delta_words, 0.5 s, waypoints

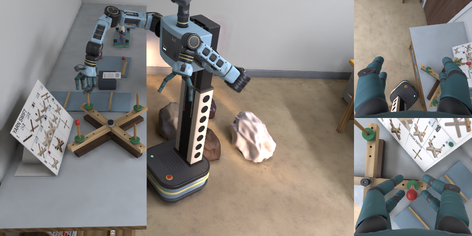R -418 981 1458, -24 92 -32, -80 0 60, 36, tips 19 -26 131, 19 26 131, -19 26 131, -19 -26 131. L 51 760 1143, -21 88 -43, -98 -16 15, 112, tips 19 66 131, 19 -66 131, -19 -66 131, -19 66 131. Base. Camera 1196, 5 61 79, 100 -7 0

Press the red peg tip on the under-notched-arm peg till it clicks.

R down 48 near 4 tipaway 12 tipright 9 close 1t500500500i500499500m500500500 L right 0 tipaway 0 B500500500
